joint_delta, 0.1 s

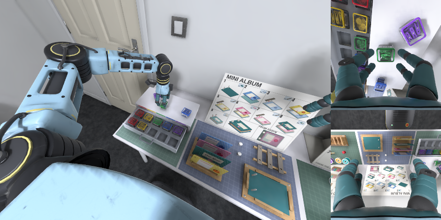R joints 157 52 -120 109 -46 103 142, 356 -220 1232, 0 0 -100, 0 100 0, 112, tips 19 -66 131, 19 66 131, -19 66 131, -19 -66 131. L joints 99 48 -112 92 96 -74 -126, 511 245 919, 0 0 -100, 98 19 0, 49, tips 19 32 130, 19 -32 131, -19 -33 131, -19 33 131. Torso joints 710. Base. Head 27 52. Camera 120 34 1403, 55 28 -79, 45 -89 0

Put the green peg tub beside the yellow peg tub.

Ri500500500m500500500r500500500 L477494495491487522502495t500496500i500505500m500505500r500495500 B500500500
